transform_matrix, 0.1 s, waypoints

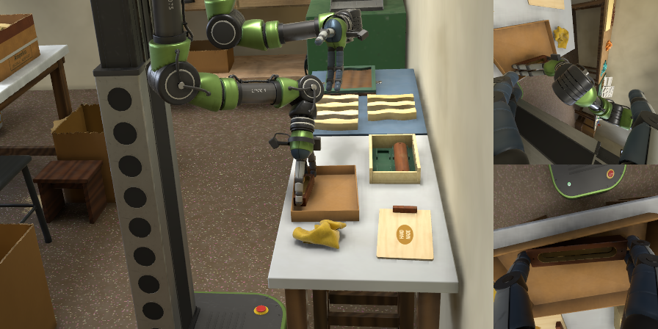R 334 -133 28, 0 1 -100, 10 99 1, 126, tips 0 -75 146, 12 76 146, -12 76 146. L 392 -5 300, -19 -85 -50, -17 -47 86, 126, tips 0 85 139, 12 -84 141, -12 -84 140. Base. Camera 477 -1714 826, -16 89 -42, 99 14 -7
right matrix: -0.995 0.105 0.003 0.334 0.105 0.994 0.011 -0.133 -0.002 0.011 -1.000 0.028; gripper: 0.126; thumb: 0.000 -0.075 0.146; index: 0.012 0.076 0.146; middle: -0.012 0.076 0.146
left matrix: 0.967 -0.173 -0.187 0.392 -0.248 -0.472 -0.846 -0.005 0.058 0.865 -0.499 0.300; gripper: 0.126; thumb: 0.000 0.085 0.139; index: 0.012 -0.084 0.141; middle: -0.012 -0.084 0.140
base: 0.000 0.000 0.000

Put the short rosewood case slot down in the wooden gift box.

right matrix: -0.994 0.105 0.014 0.334 0.105 0.994 0.015 -0.133 -0.013 0.016 -1.000 0.058; gripper: 0.119; thumb: 0.000 -0.063 0.149; index: 0.012 0.066 0.150; middle: -0.012 0.065 0.150
left matrix: 0.967 -0.173 -0.187 0.392 -0.249 -0.476 -0.844 -0.007 0.057 0.863 -0.503 0.300; index: 0.012 -0.084 0.140
